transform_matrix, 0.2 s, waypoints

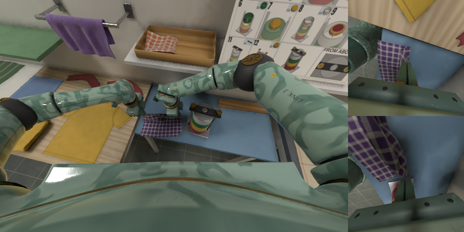R 436 -23 94, 12 -24 -96, 98 -12 15, 2. L 432 170 103, 9 -16 -98, 99 -12 10, 2. Base. Camera 105 0 662, 48 0 -88, -1 -100 0
right matrix: 0.155 0.981 0.116 0.436 0.962 -0.124 -0.242 -0.023 -0.223 0.150 -0.963 0.094; gripper: 0.002
left matrix: 0.133 0.987 0.086 0.432 0.981 -0.119 -0.155 0.170 -0.143 0.105 -0.984 0.103; gripper: 0.002
base: 0.000 0.000 0.000

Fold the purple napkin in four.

right matrix: 0.169 0.976 0.139 0.447 0.959 -0.131 -0.252 -0.024 -0.227 0.176 -0.958 0.087; gripper: 0.000
left matrix: 0.133 0.987 0.089 0.438 0.981 -0.118 -0.157 0.169 -0.145 0.108 -0.984 0.101; gripper: 0.000
